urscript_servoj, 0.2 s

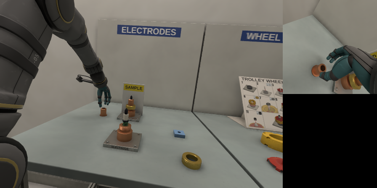R joints 6 20 16 94 -30 34 38, 579 50 912, 0 0 -100, 99 -17 0, 40, tips 13 13 105, 20 65 105, 5 66 105. Torso joints 437. Base. Camera -30 -207 1087, 98 11 -17, 12 -99 9
servoj([0.1023, 0.3475, 0.2837, 1.6493, -0.5166, 0.5891, 0.6567])
rq_move(128)
set_thumb([0.013, 0.013, 0.105])
set_index([0.020, 0.065, 0.105])
set_middle([0.005, 0.066, 0.105])
set_torso([0.437])
set_base([0.000, 0.000, 0.0000])

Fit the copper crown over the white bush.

servoj([0.0996, 0.3495, 0.2799, 1.6582, -0.5229, 0.5790, 0.6648])
set_thumb([0.013, 0.012, 0.105])
set_middle([0.005, 0.067, 0.105])
set_base([0.000, 0.000, -0.0001])
